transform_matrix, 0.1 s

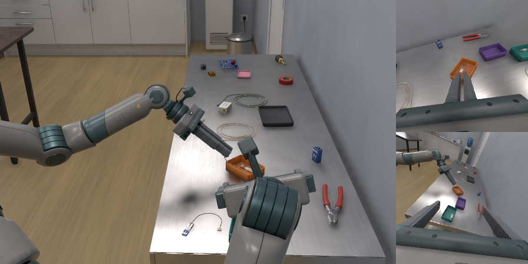R 563 -404 1091, 67 60 -43, 72 -66 21, 128. L 826 -53 913, 43 -68 -59, -85 -53 0, 9. Camera -12 -864 1576, 59 66 -46, 74 -67 -1
right matrix: 0.160 0.721 0.674 0.563 0.455 -0.660 0.598 -0.404 0.876 0.211 -0.434 1.091; gripper: 0.128
left matrix: 0.317 -0.846 0.429 0.826 -0.503 -0.533 -0.680 -0.053 0.804 0.000 -0.595 0.913; gripper: 0.009

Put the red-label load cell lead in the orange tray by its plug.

right matrix: 0.160 0.721 0.674 0.563 0.456 -0.660 0.597 -0.404 0.876 0.212 -0.434 1.090
left matrix: 0.318 -0.845 0.431 0.852 -0.504 -0.535 -0.678 -0.068 0.803 -0.001 -0.595 0.909; gripper: 0.000
